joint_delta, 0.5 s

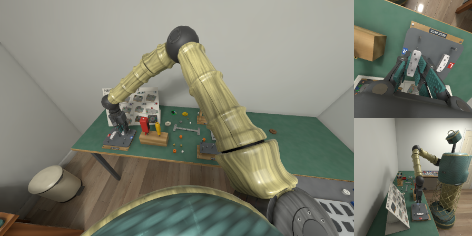R joints 115 6 44 91 -57 -53 93, 756 78 107, -1 -1 -100, 51 86 -2, 20. Torso joints 673. Base. Head -24 44. Camera 125 -34 725, 66 -30 -69, -41 -91 0

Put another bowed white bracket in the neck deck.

R477483486488492528517480 B500500500
